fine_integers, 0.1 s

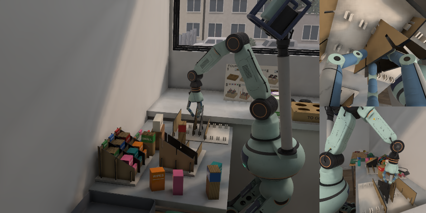R 312 -247 111, -7 1 -100, -98 18 7, 25, tips 0 -20 146, 18 11 147, -18 10 146. Base. Camera 451 1712 750, 4 -96 -29, -100 -5 1
31201,-24730,11139,19834,-23742,-821,2489,0,-2029,14648,1772,1055,14651,-1778,1002,14628,0,0,0

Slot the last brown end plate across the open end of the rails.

31193,-24716,11167,19839,-23744,-805,1866,0,-1529,14647,1372,755,14651,-1378,802,14628,0,2,0
